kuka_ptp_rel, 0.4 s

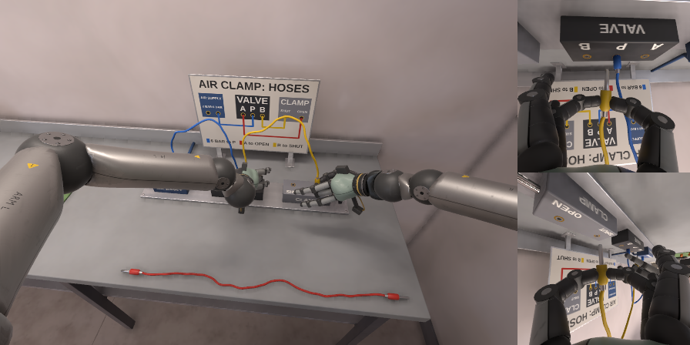R joints 79 48 -108 92 -11 1 -14, 676 -121 158, 51 62 -59, -79 61 -4, 9, tips 0 -16 130, 23 77 145, 0 11 131, -23 77 145. L joints 81 25 -112 90 -33 -58 44, 714 109 139, 82 8 -57, -2 99 11, 9, tips 0 17 128, 23 -78 145, 0 -11 131, -23 -77 145. Torso joints 873. Base. Camera 137 7 741, 70 7 -71, 10 -100 0

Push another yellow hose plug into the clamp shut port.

R: PTP_REL {A1 -6.92, A2 -1.40, A3 2.02, A4 -4.53, A5 10.39, A6 1.68, A7 -0.59}
R: GRIP(0.0)
R: SET_thumb({thumb_x 0.0, thumb_y -2.0, thumb_z 1.1})
R: SET_middle({middle_x 0.0, middle_y 2.0, middle_z 1.0})
L: PTP_REL {A1 -3.65, A2 -7.18, A3 -2.60, A4 -10.08, A5 9.99, A6 -3.80, A7 1.86}
L: GRIP(0.0)
L: SET_thumb({thumb_x 0.0, thumb_y -2.0, thumb_z -1.0})
L: SET_middle({middle_x 0.0, middle_y 4.0, middle_z -2.0})
